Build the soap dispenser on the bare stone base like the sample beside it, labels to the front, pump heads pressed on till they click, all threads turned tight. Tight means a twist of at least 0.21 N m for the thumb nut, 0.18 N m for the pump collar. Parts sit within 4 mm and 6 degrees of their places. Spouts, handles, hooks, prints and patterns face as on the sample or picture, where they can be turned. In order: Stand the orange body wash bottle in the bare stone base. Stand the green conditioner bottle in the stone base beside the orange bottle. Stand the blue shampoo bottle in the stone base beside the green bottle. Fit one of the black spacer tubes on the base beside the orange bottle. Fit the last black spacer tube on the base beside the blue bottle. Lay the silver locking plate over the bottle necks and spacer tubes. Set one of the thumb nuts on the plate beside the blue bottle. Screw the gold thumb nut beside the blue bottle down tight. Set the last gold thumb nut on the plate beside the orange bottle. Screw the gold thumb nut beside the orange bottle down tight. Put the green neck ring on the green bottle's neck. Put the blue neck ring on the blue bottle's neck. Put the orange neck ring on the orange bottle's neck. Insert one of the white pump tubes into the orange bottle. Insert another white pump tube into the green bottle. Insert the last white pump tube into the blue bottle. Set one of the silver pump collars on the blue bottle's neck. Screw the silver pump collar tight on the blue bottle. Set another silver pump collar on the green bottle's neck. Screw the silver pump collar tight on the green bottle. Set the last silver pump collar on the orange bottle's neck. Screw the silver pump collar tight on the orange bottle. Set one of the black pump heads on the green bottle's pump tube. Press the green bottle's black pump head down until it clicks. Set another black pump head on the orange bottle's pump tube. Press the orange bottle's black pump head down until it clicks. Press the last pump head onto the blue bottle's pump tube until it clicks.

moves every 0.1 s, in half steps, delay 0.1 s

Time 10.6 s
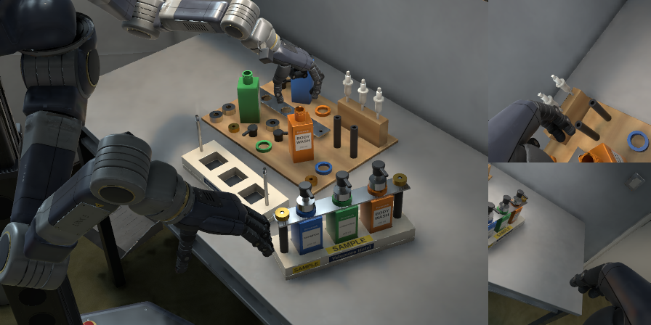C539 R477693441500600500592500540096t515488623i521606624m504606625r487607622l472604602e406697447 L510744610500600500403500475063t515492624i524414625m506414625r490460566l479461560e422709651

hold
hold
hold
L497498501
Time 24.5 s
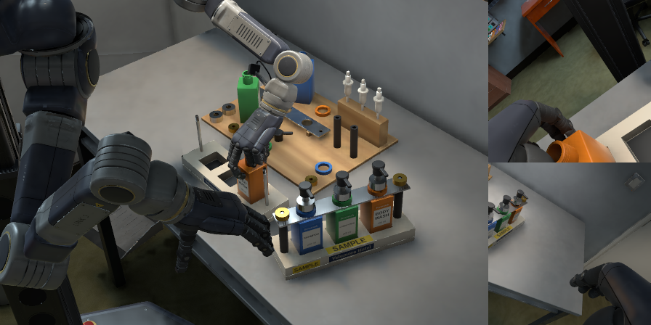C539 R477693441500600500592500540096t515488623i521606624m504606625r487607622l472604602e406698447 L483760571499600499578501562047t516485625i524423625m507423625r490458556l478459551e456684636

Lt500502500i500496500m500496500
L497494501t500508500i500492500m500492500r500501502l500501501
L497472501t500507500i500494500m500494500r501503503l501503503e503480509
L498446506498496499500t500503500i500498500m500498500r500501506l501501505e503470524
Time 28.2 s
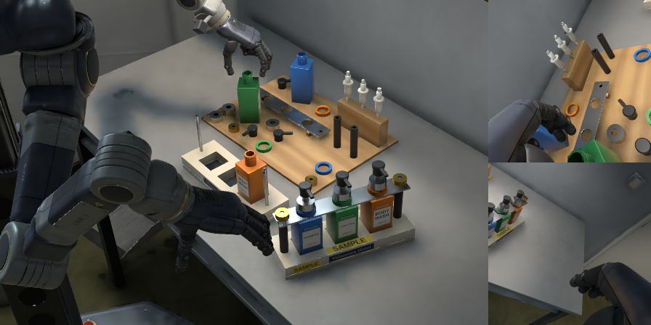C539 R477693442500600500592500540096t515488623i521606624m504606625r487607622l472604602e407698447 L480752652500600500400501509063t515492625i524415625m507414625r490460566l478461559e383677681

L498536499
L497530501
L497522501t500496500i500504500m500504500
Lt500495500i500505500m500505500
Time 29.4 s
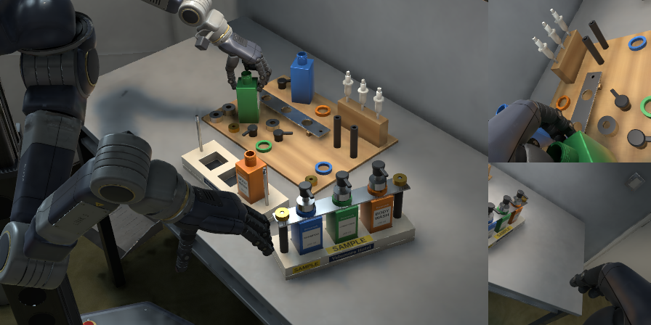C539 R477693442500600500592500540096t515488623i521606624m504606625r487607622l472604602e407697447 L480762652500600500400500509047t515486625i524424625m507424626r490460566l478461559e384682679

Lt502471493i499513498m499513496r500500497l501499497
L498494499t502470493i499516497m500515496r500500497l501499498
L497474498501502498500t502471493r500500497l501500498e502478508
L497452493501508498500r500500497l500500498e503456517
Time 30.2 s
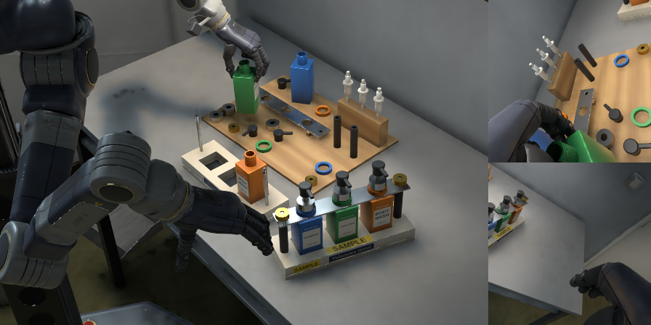C539 R477693442500600500592500540096t515488623i521606624m504606625r487607622l472604602e407697447 L478749646501600501406500533044t515484625i524425625m507424625r490460559l479460553e390665684

L491494440497562501500e528512498
L491496440498562499500r499499499l500499499e523530494
L489496442498562499500e532530493
L489496442500562500500
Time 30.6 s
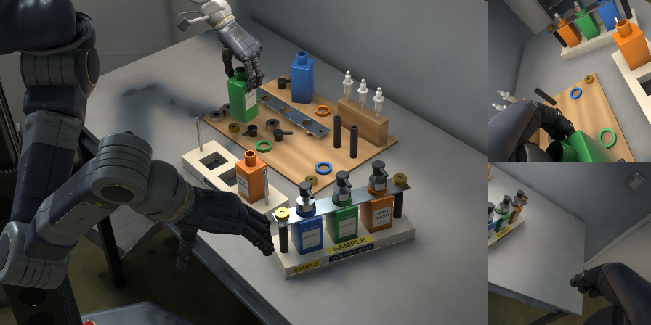C539 R478693442500600500592500540096t515488623i521606624m504606625r487607622l472604602e407697447 L477748634500600500426500568044t515484625i524425625m507424625r490459557l478459552e395667684

L491496440500562500500r500498499
L491496440500562500500
L489496442500562500500e562514485
L489496442500560500500e569506482
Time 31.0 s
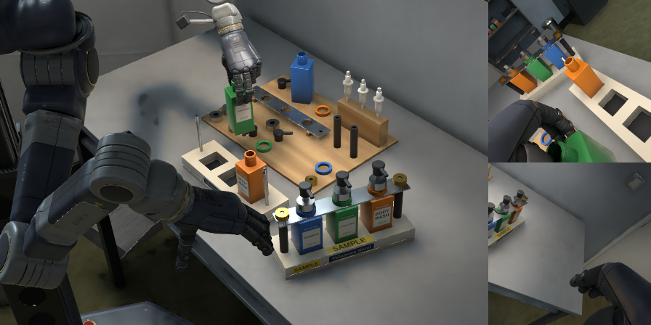C539 R477693441500600500592500540096t515488623i521606624m504606625r487607622l472604602e407697447 L475747619500600500471500596044t515484625i524425625m507424625r490457556l478458551e409673681

L489496442500560500500e572506477
L489496442500560500500e574506471
L489494442500560500500e576506465
L489496442500562500500e577504459
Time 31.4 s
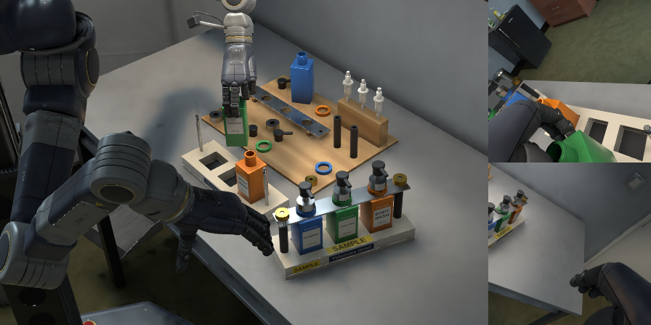C539 R477693441500600500592500540096t515488623i521606624m504606625r487607622l472604602e406697447 L473747606500600500518500598044t515484625i524425625m507425625r490457556l478458551e425674675

L489496442499562502500e579498453
L489496442499560502500e579494445
L491498443498560499500
L492502445498556499500
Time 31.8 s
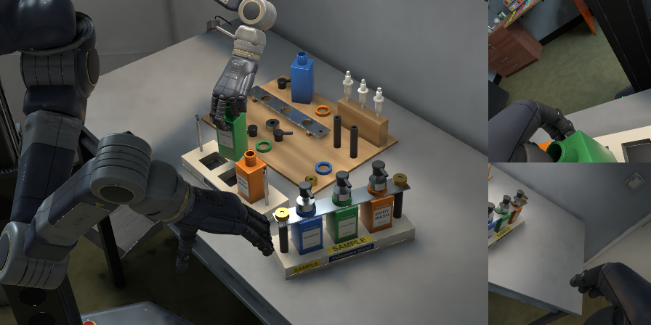C539 R477693441500600500592500540096t515488623i521606624m504606625r487607622l472604602e407697447 L471746594499600500556501583044t515484625i524425625m507425625r490457556l478458551e438674666

L492516463500540500500
L493528483500520500500
L495522497500508500500
hold
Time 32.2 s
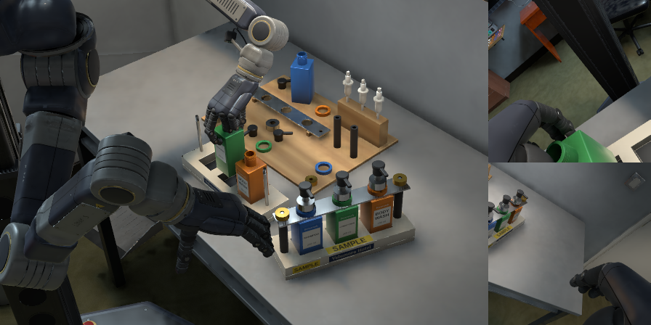C539 R478694441500600500592500540096t515488623i521606624m504606625r487607622l472604602e406697447 L470749585499600500579501562044t515484625i524425625m507425625r490457556l478458551e448676655

hold
hold
L499504502501496498500
L499510502502496497500e499498502
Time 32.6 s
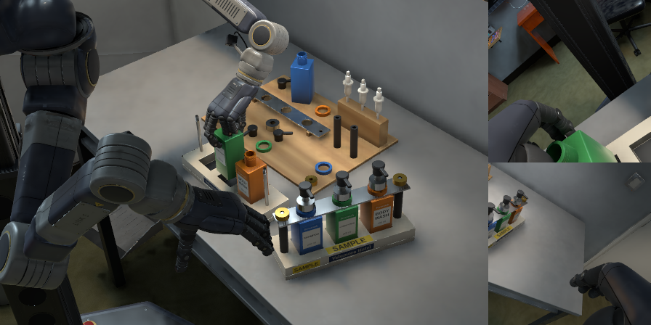C539 R477693441500600500592500540096t515488623i521606624m504606625r487607622l472604602e406698447 L470750586499600500579501561044t515484625i524425625m507425625r490457556l478458551e448677655

L498514503e501500498
L498516503e501506496
L497520501e499512494
L497520501e499512494
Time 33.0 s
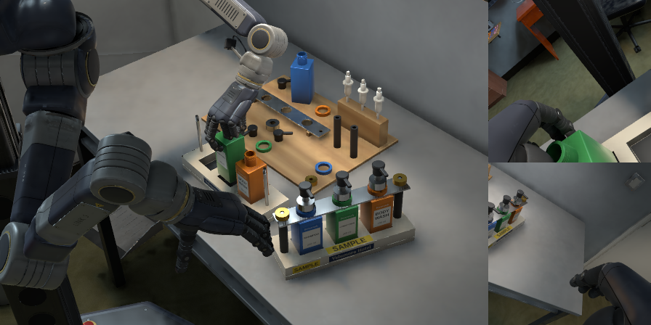C539 R477693441500600500592500540096t515488623i521606624m504606625r487607622l472604602e406697447 L470754586500600501578499562044t515484625i524425625m507425625r490457556l478458551e448677655

L497520501e503508492
L499520502
L499520502
L497516501
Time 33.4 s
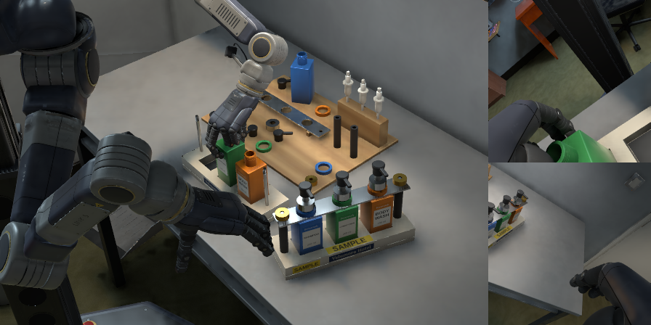C539 R477693441500600500592500540096t515488623i521606624m504606625r487607622l472604602e406697447 L470758586500600501578499562044t515484625i524425625m507425625r490457556l478458551e448680653

L497510501
hold
hold
L498498503500498500500t502477495i498512498m499511497
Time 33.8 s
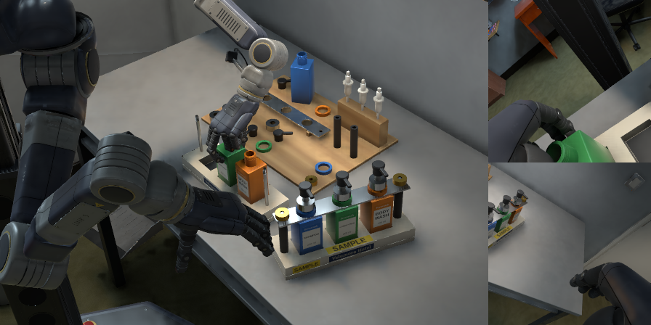C539 R477693441500600500592500540096t515488623i521606624m504606625r487607622l472604602e406697447 L470761586500600501578499562044t515484625i524425625m507425625r490457556l478458551e448681652

Lt501492499i499504499m500504499
Lt500501500i500499500m500499500
Lt500502500i501498500m500498500
Lt500503500i500497500m500497500
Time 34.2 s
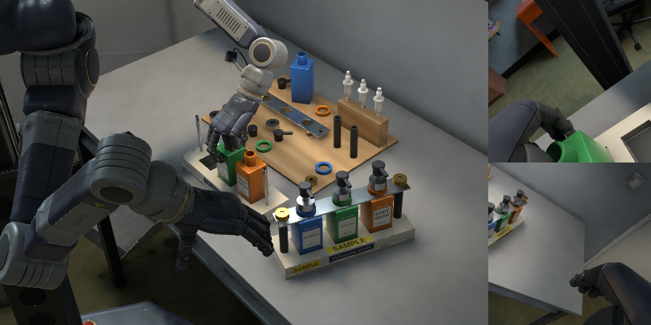C539 R477693441500600500592500540096t515488623i521606624m504606625r487607622l472604602e406697447 L470761586500600501578499563047t515486625i524424625m507423625r490457556l478458551e448681653

Lt500503500i500496500m500496500
Lt500507500i500492500m500492500r500502503l501502502
Lt500505500l500501503
Lt500503500m500496500r500502507l501502506
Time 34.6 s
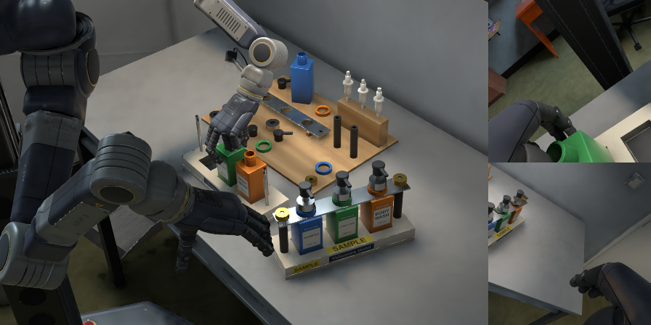C539 R477693441500600500592500540096t515488623i521606624m504606625r487607622l472604602e406697447 L470761586500600501578499563059t515491625i524417625m507417625r490458558l479459552e448681653

L497500501r500500504l500501504
Lt501500500i499500500r500500503l500500503
Lr500500502l500500502
Lt500499500r500500502
Lr500500502
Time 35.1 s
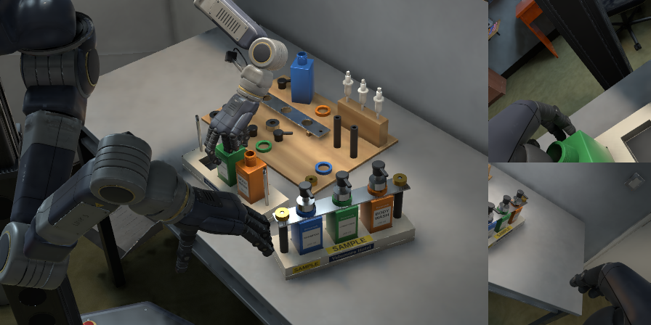C539 R477693441500600500592500540096t515488623i521606624m504606625r487607622l472604602e406697447 L470761586500600501578499563062t515492625i523415625m507414625r490459564l478461559e448681653

Lr500500502l501500501
hold
Lr500501501
hold
L497500501e494514498
L497500501498502499500e480538498
Le472554495
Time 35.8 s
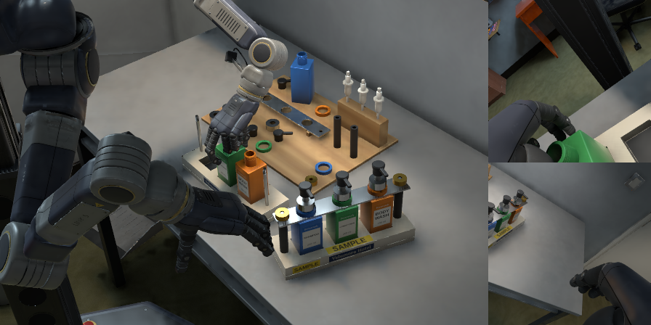C539 R477693441500600500592500540096t515488623i521606624m504606625r487607622l472604602e406697447 L470761586500600501578499563062t515492625i523415625m507414625r490460566l479461559e447682653

L496498502500500500500e468560490
Le467560484
L499500502e469556478
Le471554472
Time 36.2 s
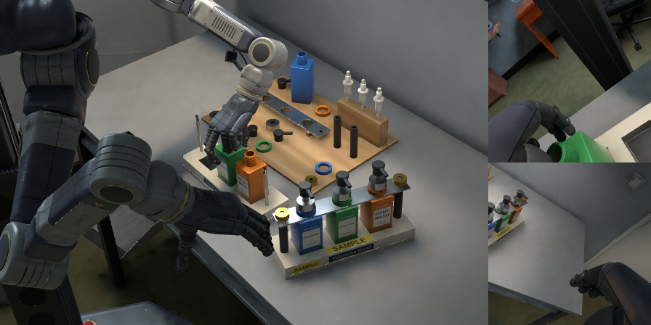C539 R477693441500600500592500540096t515488623i521606624m504606625r487607622l472604602e406697447 L470761586500600500578500562062t515492625i523415625m507414625r490460566l479461559e438698650

Le470552469
Le478538475
hold
hold
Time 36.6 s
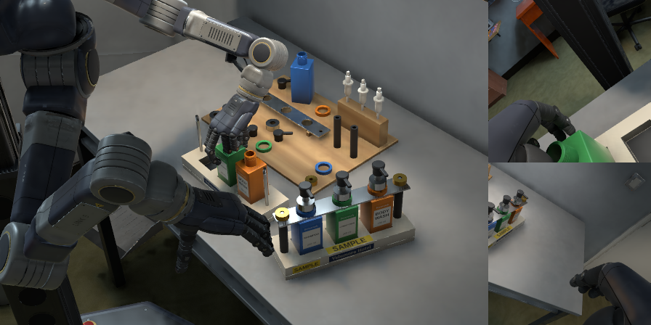C539 R477693441500600500592500540096t515488623i521606624m504606625r487607622l472604602e406698447 L470761586500600500578500562062t515492625i523415625m507414625r490460566l479461559e434706645

hold
L498472503
L499444504500496500500i500499500
L506424516500480500500
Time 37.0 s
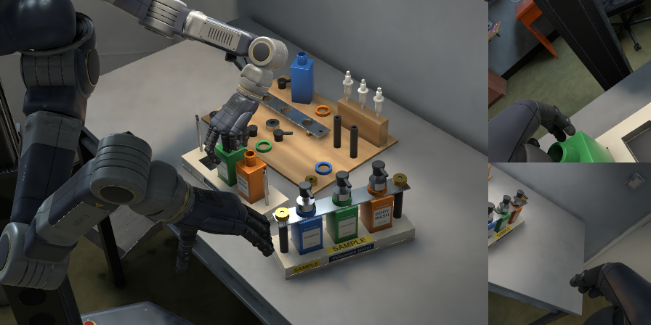C539 R478693441500600500592500540096t515488623i521606624m504606625r487607622l472604602e407698447 L470759586500600501578500562062t515492625i523415625m507414625r490460566l479461559e434705645

L512418532500462500500
L518436544500448500500
L523464550500440500500
L524486553498436499500e448512525
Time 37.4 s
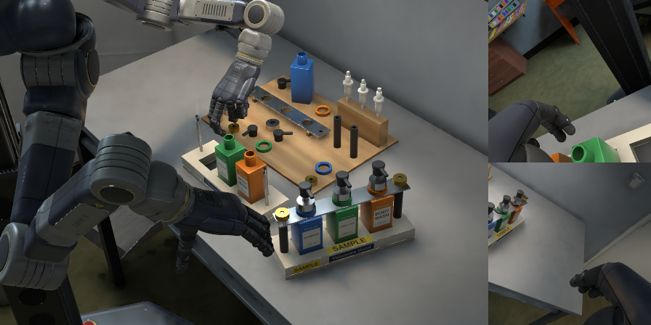C539 R477693441500600500592500540096t515488623i521606624m504606625r487607622l472604602e407698447 L473743592500600501560499580063t515492625i523414625m507414625r490460566l479461559e430704651

L524496553498436499500
L524500553500438500500
L524500553500438500500
L524500553500436500500
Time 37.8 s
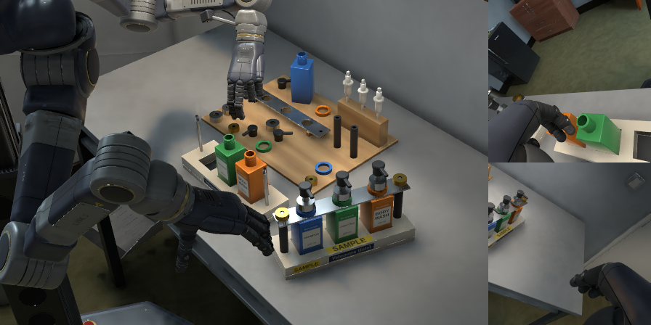C539 R477693441500600500592500540096t515488623i521606624m504606625r487607622l472604602e407697447 L479741603500600500515500599063t515492625i523414625m507414625r490460566l479461559e418708655

L525500552500436500500
L525500552501436498500e459516496
L522500552501436498500
L522500552500438500500
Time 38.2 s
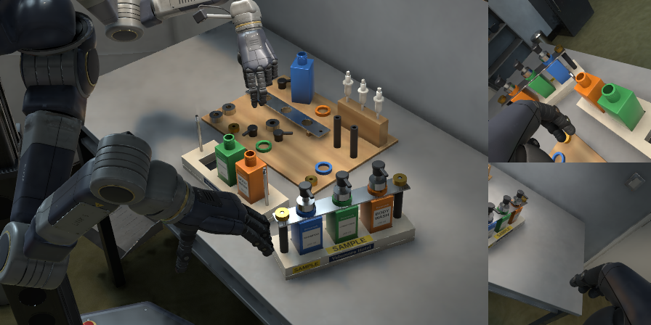C539 R477693441500600500592500540096t515488623i521606624m504606625r487607622l472604602e407697447 L486741616500600500460500592063t515492625i523414625m507414625r490460566l479461559e406713654

L525498552500438500500
L525498552501436498500
L524500553501436498500
L524500553498436499500
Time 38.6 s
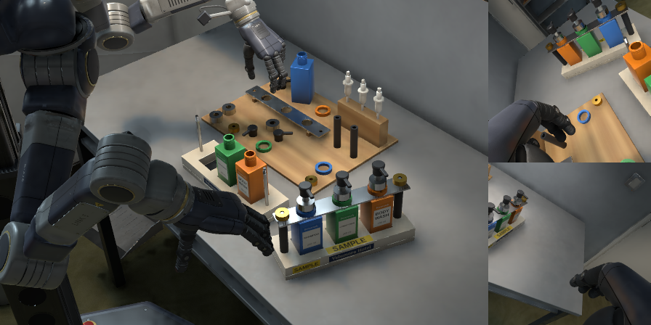C539 R477693441500600500592500540096t515488623i521606624m504606625r487607622l472604602e407697447 L491741626500600500426500567063t515492625i523414625m507414625r490460566l479461559e402716651

L525500552500436500500e492508487
L525500552501436498500e500506490
L525500552501436498500
L523500550500436500500
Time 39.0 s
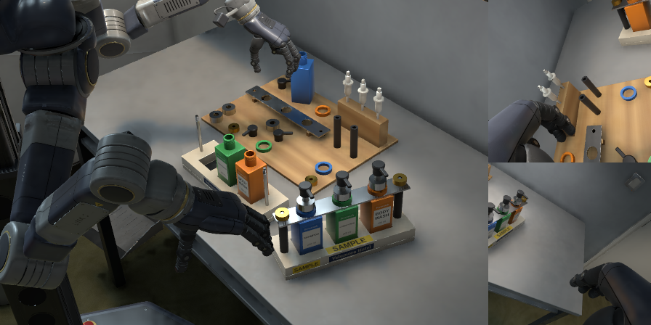C539 R477693441500600500592500540096t515488623i521606624m504606625r487607622l472604602e407698447 L498742639501600500402501518063t515492625i523414625m507414625r490460566l479461559e401719647

L523500550500436500500
L524500553500436500500
L524498553500436500500
L524500553500436500500
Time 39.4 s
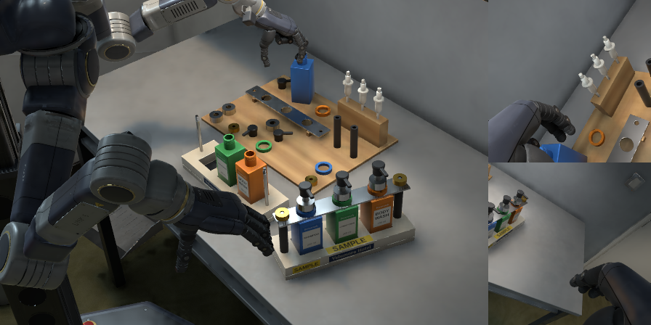C539 R477693441500600500592500540096t515488623i521606624m504606625r487607622l472604602e407697447 L504742651500600500405500469063t515492625i523414625m507414625r490460566l479461559e406718646

L525500552501436498500e544482511
L525500552501436498500
L524500553500436500500
L525500552500436500500
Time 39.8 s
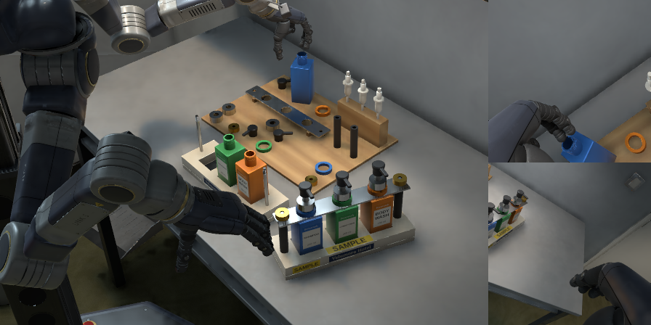C539 R477693441500600500592500540096t515488623i521606624m504606625r487607622l472604602e407697447 L509742662500600500431500428063t515492625i523414625m507414625r490460566l479461559e417714647

L523504548500440500500
L515520535500456500500
L506530519501476498500
L502520508501490498500
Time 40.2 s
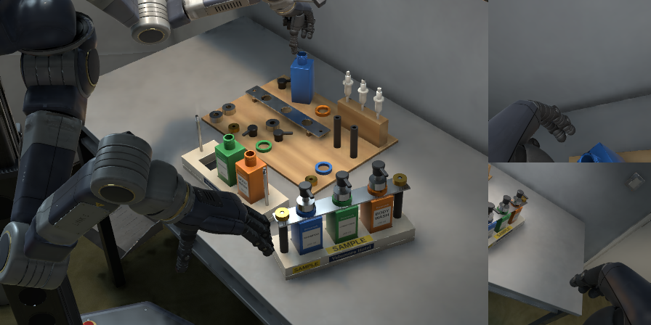C539 R478693441500600500592500540096t515488623i521606624m504606625r487607622l472604602e406698447 L514745671500600500463500407063t515492625i523414625m507414625r490460566l479461559e426710647

hold
L497500501
hold
hold
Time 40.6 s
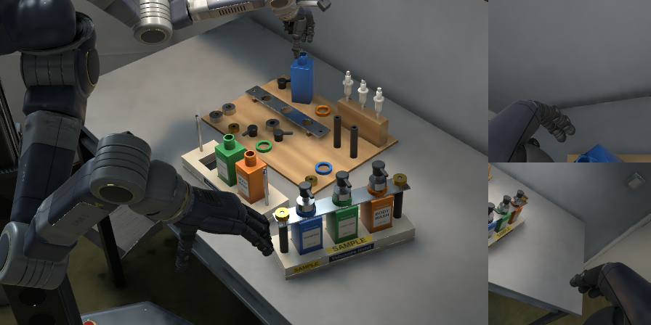C539 R477693441500600500592500540096t515488623i521606624m504606625r487607622l472604602e406698447 L514747672500600500465501406063t515492625i523414625m507414625r490460566l479461559e426710646

L497508501500494500500
L496520499500490500500
L496532499499492502500
L498540499
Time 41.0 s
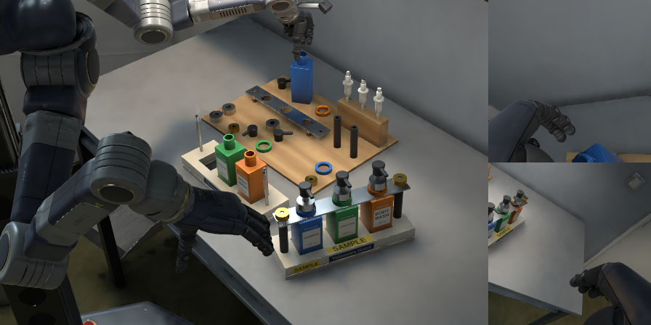C539 R477693441500600500592500540096t515488623i521606624m504606625r487607622l472604602e406698447 L514749672500600501469501405063t515492625i523414625m507414625r490460566l479461559e427710646

L498544499e497502498
L497544501
L496534502
L497522501t500497500i500504500m500504500
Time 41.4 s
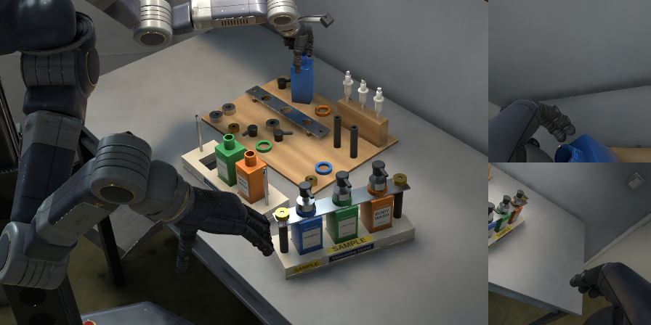C539 R477693441500600500592500540096t515488623i521606624m504606625r487607622l472604602e406697447 L514758671499600500470500405063t515492625i523414625m507414625r490460566l479461559e427711645

L497510501t500496500i500505500m500505500
L497502501501498498500t500496500i500505500m500505500
Lt500496500i500505500m500505500
L499500502500502500500t500496500i500505500m500505500
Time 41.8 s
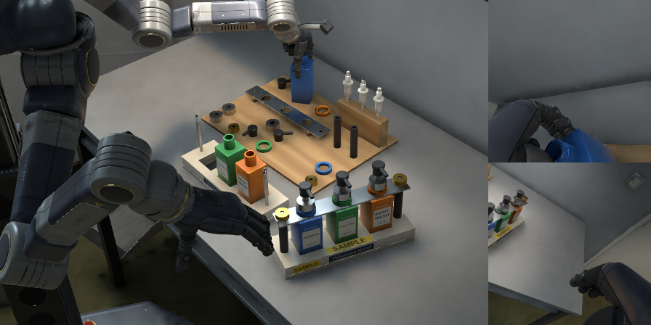C539 R477693441500600500592500540096t515488623i521606624m504606625r487607622l472604602e406697447 L514762671500600500471500404054t515488625i523419625m507420625r490460566l479461559e427711644

Lt500496500i500505500m500505500
Lt500496500i500505500m500505500
L497498501t500501500i500502500m499500500
Lt501490498i500504499m500505498r500500499l500500499
Lt501478496i499509498m500509497r500500497l500500497
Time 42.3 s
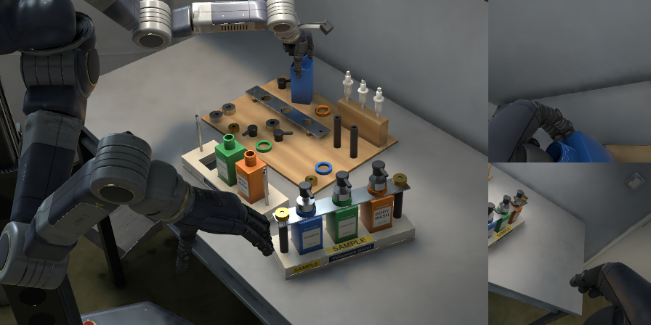C539 R477693441500600500592500540096t515488623i521606624m504606625r487607622l472604602e406697447 L514762671500600500470500405048t515487625i523424626m506424626r490460566l479461559e426711644

Lt502470493i499513497m500513496
L497494501m499513496r500500497l501500497
L496472499500502500500t502471493i499515497m499515496r500500497
L493450495500508500500r500500497l501499498
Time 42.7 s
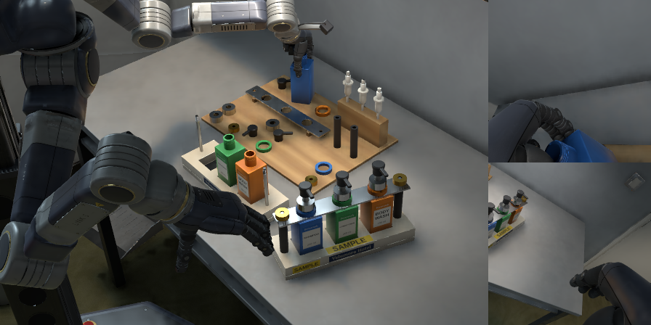C539 R477693441500600500592500540096t515488623i521606624m504606625r487607622l472604602e406697447 L514761671500600500470500405044t515484624i524425625m506424625r490460562l479461556e426711644

L484442481500528500500r500500497l500500498
L471448468500550500500
L466468462498560499500r500499497l500500498e435526506
L466486462498564499500
